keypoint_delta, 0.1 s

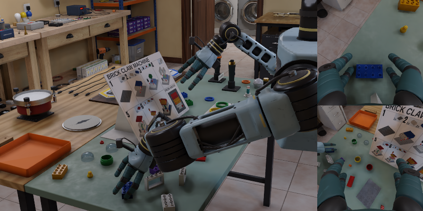R 84 410 1381, -69 72 -1, -2 0 100, 112, tips 19 -66 131, 19 66 131, -19 66 131, -19 -66 131. L -132 637 1051, -57 82 -3, -5 0 100, 79, tips 19 48 131, 19 -47 131, -19 -47 131, -19 47 131. Base. Camera 669, -1 35 94, 100 4 0

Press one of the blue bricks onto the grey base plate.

R500500500t500500500i500500500m500500500r500500500 L501500500500501495499501504t500497500i500503500m500502500r500497500
